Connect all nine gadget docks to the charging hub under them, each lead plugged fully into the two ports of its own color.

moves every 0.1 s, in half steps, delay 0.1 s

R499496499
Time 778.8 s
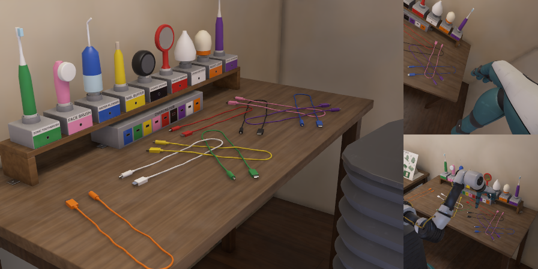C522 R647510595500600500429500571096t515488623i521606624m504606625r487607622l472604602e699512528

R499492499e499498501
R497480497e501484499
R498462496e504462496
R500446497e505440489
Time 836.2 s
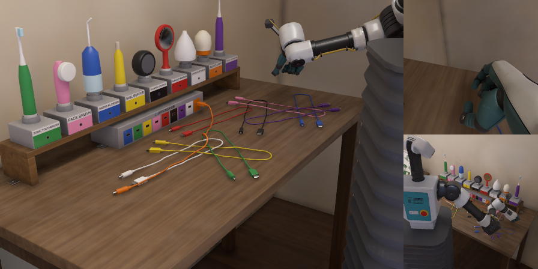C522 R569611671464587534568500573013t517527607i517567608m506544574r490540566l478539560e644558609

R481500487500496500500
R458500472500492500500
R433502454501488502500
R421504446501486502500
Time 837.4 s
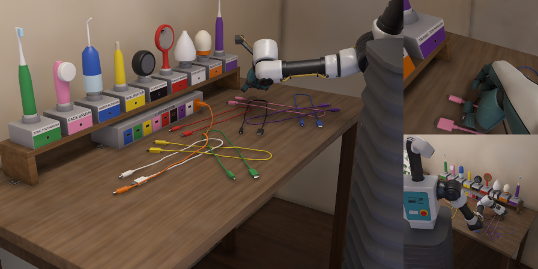C522 R539621652457586528554500584013t517527607i517567608m506544574r490540566l478539560e620574586

hold
R500496497
hold
R494504505500494500500
R483514517499486498500
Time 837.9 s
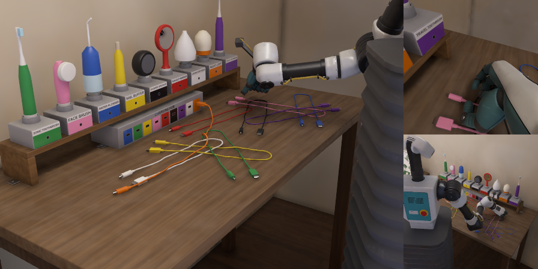C522 R539622652456586528554500584013t517527607i517567608m506544574r490540566l478539560e620575585

R477524522499482498500
R480528520500484500500
R488530510
R497524503500496500500
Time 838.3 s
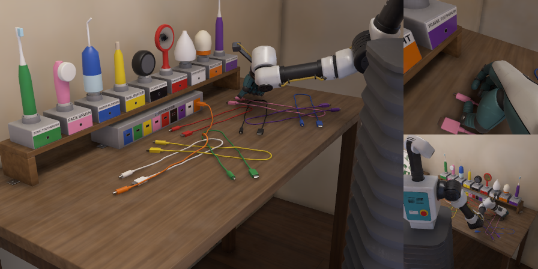C522 R535628656454586523545500590013t517527607i517567608m506544574r490540566l478539560e617573586

R500516497
hold
R500500497
hold
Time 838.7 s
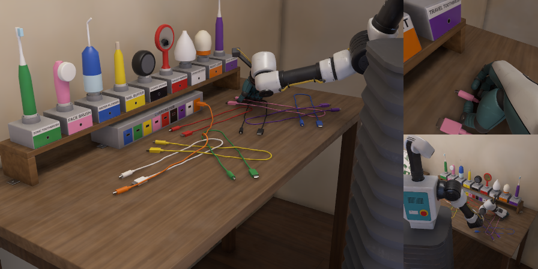C522 R535630656454586522544500590013t517527606i517567608m506544574r490540566l478539560e616574586

Rl501500500
Rt500505500i500495500
hold
Ri501495500
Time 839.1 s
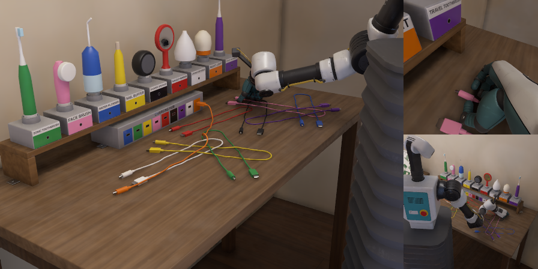C522 R535630656454586522544500590010t517529606i517565608m506544574r490540566l479539560e616574586

Ri501495500
Ri501495500
Rt500501500i501495500
R502498499t500503500i500495500
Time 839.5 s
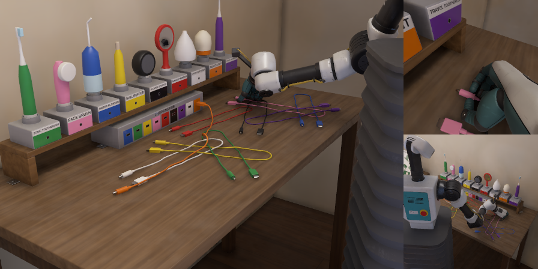C522 R535631656454586522544500590003t518532606i519558608m506544574r490540566l479539560e616574586

Rt500504500i500495500
Rt500501499i500498499
Rt500505497i501495497m500500498r500500498l500500498
Rt501509495i502491495m500500497r500500497
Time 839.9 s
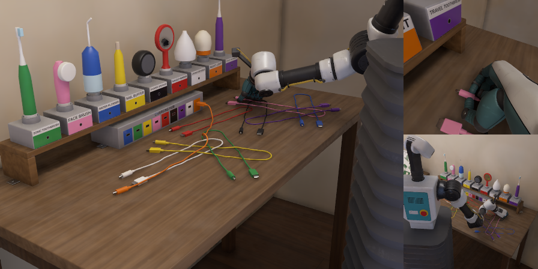C522 R535631656454586522544500590001t518533606i519556608m507544573r490540566l479539559e616574586

Rt500507497i501493497m500500497l500500497
Rt500504499i500496498m500500497r500500497
Rm500500497r500500497l501500497
Rt501505498i501495497m500500497
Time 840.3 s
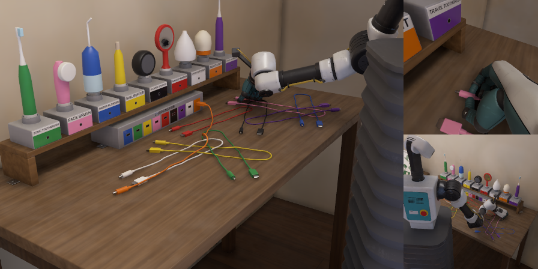C522 R535631656454586522544500590000t518534606i519555608m507544570r490540562l479539557e616574586

Rt500506497i501494497m500500497r500500497l501501498
Rt500505498i501495498m500500497l500500498
Rm500500497r500501497l500500498
R500488497t501506498i501494497m500500497l500500498
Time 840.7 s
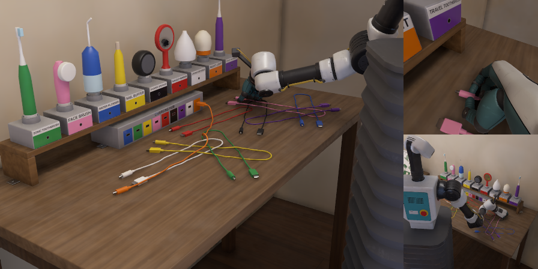C522 R535631656454586522544500590000t517535606i519556608m507544566r490540559l479540554e616574586

R502472499t501507497i501493496l500501498
R509450505501506502500t501506497m500501498r499501498
R524436513501514502500t501504498i501495497l500501499
R543428524500526500500r499501499l500501499
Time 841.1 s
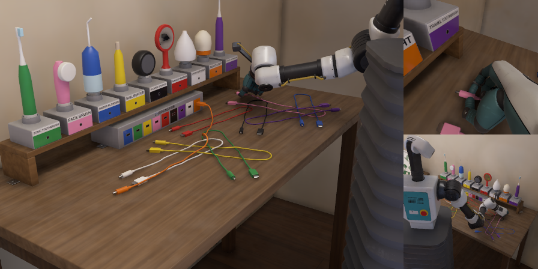C522 R536624657454586524546500589000t517535606i519556608m507544563r490541557l479541552e618573587

R562428537500536500500r500502499
R573438546500542500500t500505498i501494497
R583454553500548500500t500506497i501493496
R586482556500552500500t501507497i502492496
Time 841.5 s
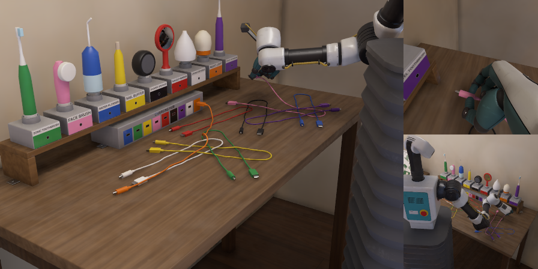C522 R549612665461586534567501574001t517535606i519555608m507545563r490543556l478541551e624569595

R583518553502550499500t501508496i502492495
R578544547502546499500t501507497
R573558543502542499500t501504498i500495497
R558560535500536500500
